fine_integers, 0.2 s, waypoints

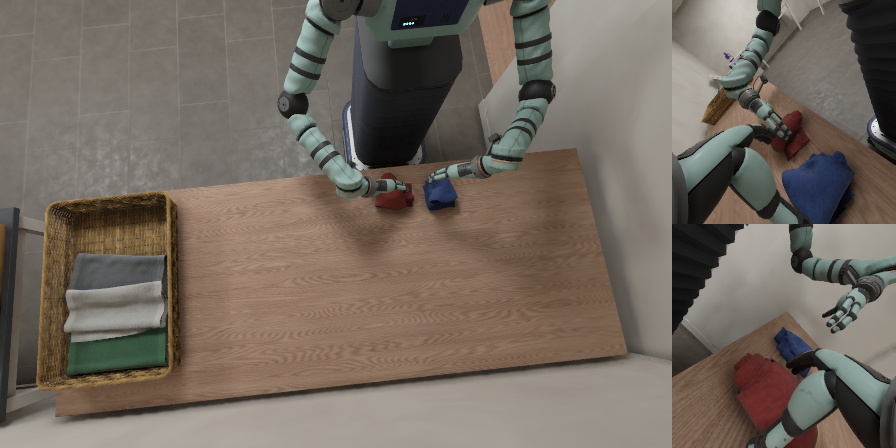R 468 -114 27, 1 23 -97, 3 97 23, 81, tips 13 -11 102, 18 94 101, 3 95 102. L 476 66 126, 0 7 -100, 2 100 7, 81, tips 13 27 94, 18 -105 94, 4 -106 95. Base. Camera 792 -304 1186, -20 1 -98, 10 99 -1
46826,-11354,2749,543,31147,3570,8060,1254,-1127,10194,1752,9386,10139,340,9470,10214,47560,6561,12605,-278,-31388,-1143,8060,1283,2689,9370,1773,-10514,9390,367,-10603,9502,0,0,0

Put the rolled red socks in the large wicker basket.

46819,-11296,2599,543,31135,3550,8060,1257,-1296,10170,1755,9178,10264,339,9319,10318,47560,6557,12603,-278,-31386,-1143,8060,1287,2715,9354,1767,-10445,9375,367,-10599,9509,-3,5,0
